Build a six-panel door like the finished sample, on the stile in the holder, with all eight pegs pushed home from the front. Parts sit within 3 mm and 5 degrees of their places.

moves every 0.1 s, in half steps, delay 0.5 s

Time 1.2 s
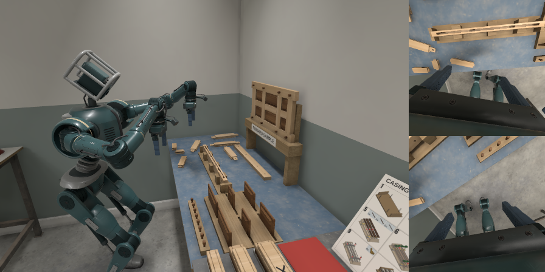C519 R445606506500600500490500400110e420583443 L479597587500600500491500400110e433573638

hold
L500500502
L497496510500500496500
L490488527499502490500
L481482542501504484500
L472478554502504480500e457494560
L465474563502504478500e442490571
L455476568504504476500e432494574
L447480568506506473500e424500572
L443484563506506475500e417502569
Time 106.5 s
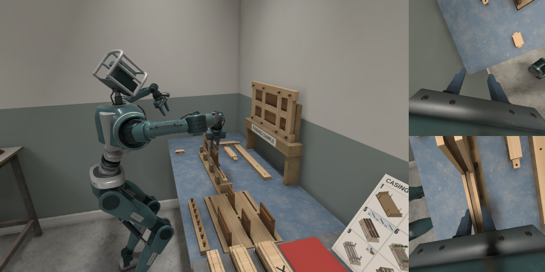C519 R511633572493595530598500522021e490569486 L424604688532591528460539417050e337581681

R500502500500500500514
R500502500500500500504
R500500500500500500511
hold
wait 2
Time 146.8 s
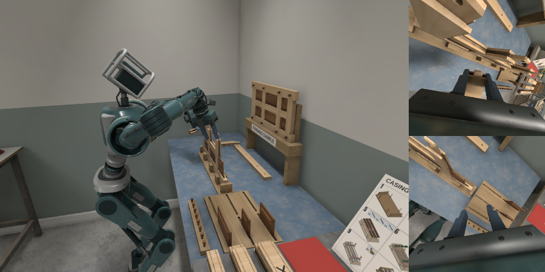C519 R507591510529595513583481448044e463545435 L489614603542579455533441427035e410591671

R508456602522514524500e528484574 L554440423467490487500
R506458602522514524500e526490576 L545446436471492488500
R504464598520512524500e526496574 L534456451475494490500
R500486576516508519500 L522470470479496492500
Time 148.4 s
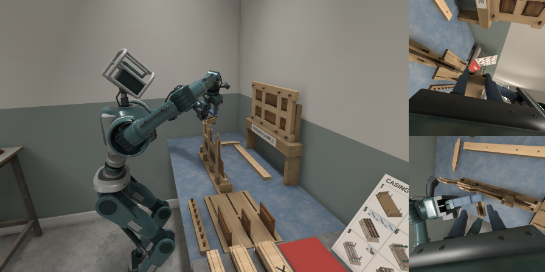C519 R509575563498588547563538432044e479539469 L514587567563538432526407472035e436598658

R491534511e502502502
R491532511500500500489
R493526509
R494518504
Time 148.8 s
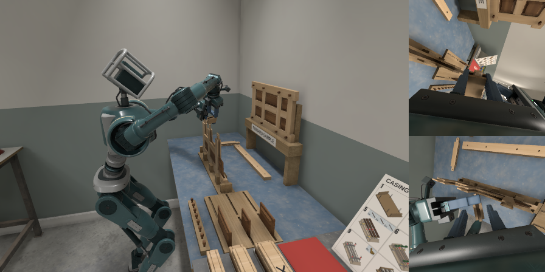C519 R509580563497588547563538432044e481541469 L514587567563538432526407472035e436598658

hold
hold
R500500500
R500500500500498500467
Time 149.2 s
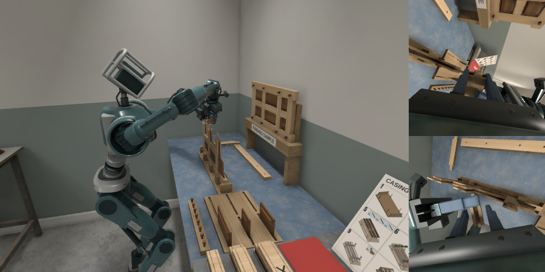C519 R507587565497588547563538432033e481542470 L514587567563538432526407472035e436598658

hold
hold
hold
hold
hold
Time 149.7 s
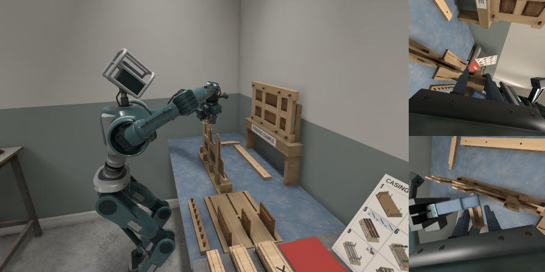C519 R507588566497588547563538432033e482542470 L514587567563538432526407472035e436598658

hold
hold
L500500500500500498515
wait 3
L491496509
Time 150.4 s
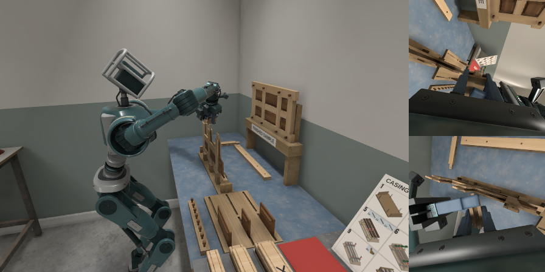C519 R507588566497588547563538433021e482542470 L514587567563538432526407472035e436598658

L474486526
L458478548502498502500
L445476567506496505500
R500498498500496498500 L442484581513494509500
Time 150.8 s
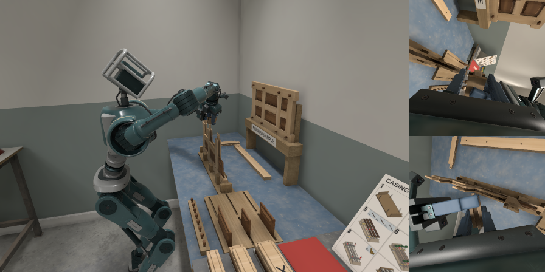C519 R507588566497588547563538433021e482542470 L514587567563537432525407472050e436598658

R502496496500490494500 L447502591519490513500e421462543
R507492487497480490500 L456518596525486516500
R510488477495472486500 L460526598528486518500
R515490467495468484500 L462528597530486518500
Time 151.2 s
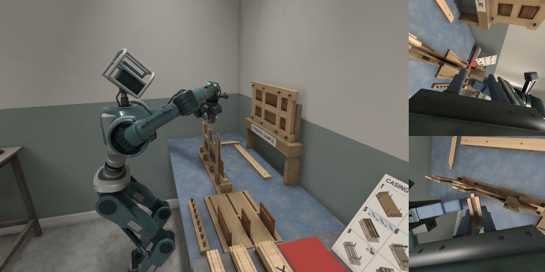C519 R507588566497588547564538433021e482542470 L504583579564541435528409470050e427595664

R519492458495468484500 L462530595530484518500
R522496450495468486500e496508476 L461530593530484518500
R524498446495466486500e496510474 L461528593530484520500
R526500444495466486500e496512472 L461526593530484520500
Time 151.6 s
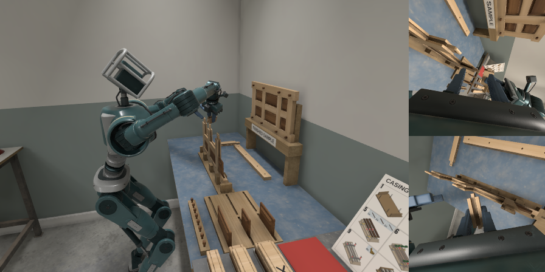C519 R508586563497589545574532441021e482543469 L496586596564556447539417460050e412588671

R525500442495466486500 L463526593530486518500
R527502442495466486500 L462528595530486518500
R526504444495466488500 L462528595528484518500
R524510446495466488500 L462526595528484518500
